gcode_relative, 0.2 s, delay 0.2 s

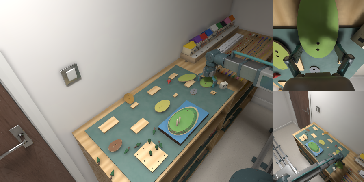R 645 -143 842, 0 1 -100, -100 -3 0, 96. Base. Camera 247 843 1696, 56 -48 -68, -69 -72 -7

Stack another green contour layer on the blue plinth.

G91 G1 X0.5 Y0.6 Z0.2 A0.0 B0.0 C0.0 S81.0
